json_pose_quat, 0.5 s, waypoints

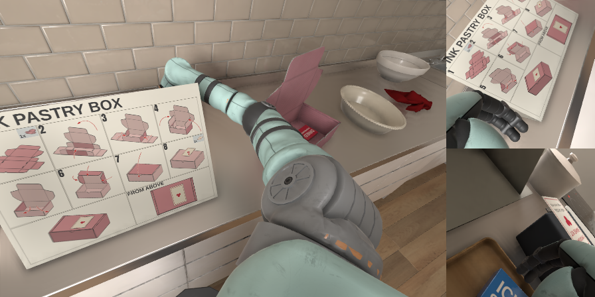R 546 -386 35, 1 1 -100, 40 91 1, 62, tips 13 2 104, 18 77 105, 3 77 105. L 348 166 183, 0 -1 -100, -50 87 0, 42, tips 12 -12 105, 17 -67 105, 3 -67 105. Base. Head -55 42. Camera 97 -69 498, 35 -61 -71, -82 -57 9
{"right": {"position": [0.546, -0.386, 0.035], "rotation": [0.002, 0.207, 0.978, 0.006], "gripper": 0.062, "thumb": [0.013, 0.002, 0.104], "index": [0.018, 0.077, 0.105], "middle": [0.003, 0.077, 0.105]}, "left": {"position": [0.348, 0.166, 0.183], "rotation": [0.001, 0.259, -0.966, 0.003], "gripper": 0.042, "thumb": [0.012, -0.012, 0.105], "index": [0.017, -0.067, 0.105], "middle": [0.003, -0.067, 0.105]}, "base": [0.000, 0.000, 0.000], "head": [-0.962, 0.732]}

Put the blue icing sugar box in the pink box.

{"right": {"position": [0.546, -0.387, 0.020], "rotation": [0.002, 0.206, 0.978, 0.006], "gripper": 0.060, "thumb": [0.013, 0.004, 0.105], "index": [0.018, 0.075, 0.105], "middle": [0.003, 0.074, 0.105]}}
